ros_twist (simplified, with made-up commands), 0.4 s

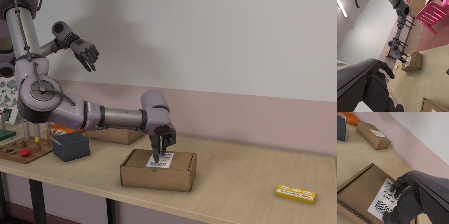R 398 -339 102, -1 -2 -100, 64 77 -2, 46, tips 15 17 125, 24 82 126, 5 75 126, -11 40 66, -27 38 60. L 332 127 335, 45 -18 -88, -5 97 -23, 41, tips 15 -8 118, 24 -84 120, 5 -44 74, -11 -40 66, -27 -38 59. Base. Camera -63 -1239 533, 47 84 -27, 87 -49 -1

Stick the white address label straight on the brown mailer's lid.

right_twist: {linear: {x: 0.029, y: 0.039, z: -0.016}, angular: {x: 0.10, y: -0.07, z: 0.00}}
right_gripper: {position: 0.024}
right_thumb: {thumb_x: 0.000, thumb_y: 0.015, thumb_z: 0.000}
right_index: {index_x: -0.003, index_y: -0.030, index_z: 0.000}
right_middle: {middle_x: 0.000, middle_y: -0.016, middle_z: 0.000}
right_ring: {ring_x: 0.000, ring_y: 0.000, ring_z: 0.000}
right_little: {little_x: 0.000, little_y: 0.000, little_z: 0.000}
left_twist: {linear: {x: 0.000, y: 0.000, z: 0.000}, angular: {x: 0.00, y: 0.00, z: 0.00}}
left_gripper: {position: 0.040}
left_thumb: {thumb_x: 0.000, thumb_y: 0.000, thumb_z: 0.000}
left_index: {index_x: 0.000, index_y: 0.000, index_z: 0.000}
left_middle: {middle_x: 0.000, middle_y: 0.000, middle_z: 0.000}
left_ring: {ring_x: 0.000, ring_y: 0.000, ring_z: 0.000}
left_little: {little_x: 0.000, little_y: 0.000, little_z: 0.000}
cmd_vel: {linear: {x: 0.000, y: 0.000}, angular: {z: 0.000}}
